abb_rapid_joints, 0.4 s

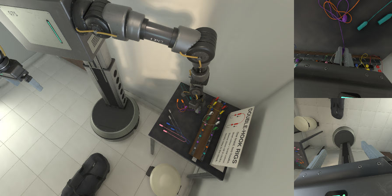R joints 114 4 -92 136 -72 16 -135, 313 -47 1188, 0 0 -100, 0 -100 0, 110. L joints -7 86 -94 80 20 -13 152, 65 759 821, 17 30 -94, -88 48 0, 8. Torso joints 890. Base. Camera 524 557 1689, -47 -15 -87, -25 97 -3
T_ROB_R: MoveAbsJ [114.3,3.9,-91.8,136.2,-72.0,16.4,-135.4], vmax, fine, tool0;
T_ROB_R: g_MoveTo 110.0;
T_ROB_L: MoveAbsJ [-7.0,85.5,-93.9,79.9,20.3,-12.6,152.0], vmax, fine, tool0;
T_ROB_L: g_MoveTo 7.8;
Set_torso [890.4];
Set_base [0.0,0.0,0.0];

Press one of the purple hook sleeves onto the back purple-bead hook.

T_ROB_R: MoveAbsJ [114.3,4.0,-91.8,136.3,-72.0,16.4,-135.4], vmax, fine, tool0;
T_ROB_L: MoveAbsJ [-10.8,89.5,-97.0,82.3,32.2,-7.3,135.2], vmax, fine, tool0;
T_ROB_L: g_MoveTo 5.4;
